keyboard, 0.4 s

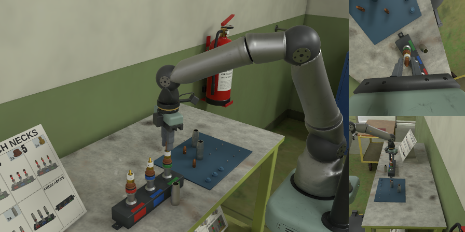R -9 530 928, 0 100 0, 48 0 -88, 21. Base. Camera 1525, 1 42 91, 100 -2 0

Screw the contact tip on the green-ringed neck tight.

> w1 q33
